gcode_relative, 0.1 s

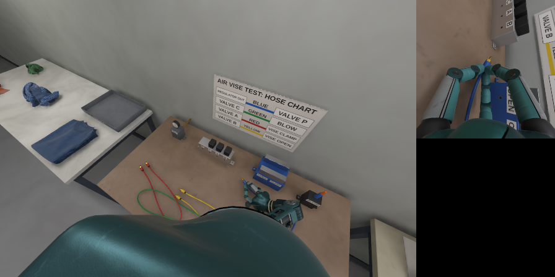R 446 -3 45, 52 74 -42, 81 -28 51, 3, tips 0 -11 152, 6 3 151, -11 6 153. Base. Camera 95 37 841, 52 30 -80, 51 -86 0

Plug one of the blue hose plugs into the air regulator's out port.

G91 G1 X-2.6 Y23.7 Z2.3 A0.4 B0.5 C-2.1 S0.0
